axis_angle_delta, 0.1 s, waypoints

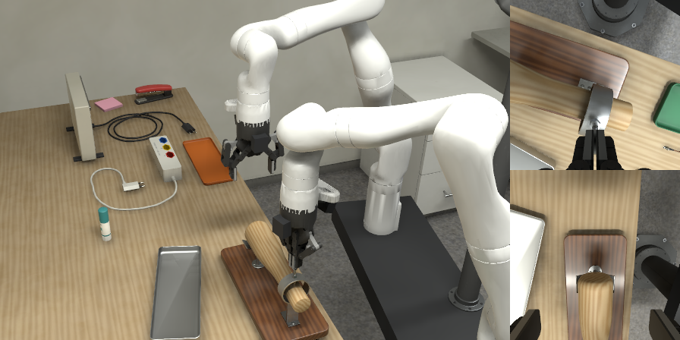R 466 -165 1072, 0 0 -100, -98 -19 0, 85. L 416 85 1011, 0 0 -100, -48 88 0, 2. Camera 686 1100 1886, -15 -83 -53, -99 17 1

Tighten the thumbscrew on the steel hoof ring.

right position: 0.1 -0.1 0.0; rotation: -0.76 -0.53 0.36 0.3
left position: 0.0 0.0 0.0; rotation: 0.00 0.01 -1.00 19.7; gripper: 0.0
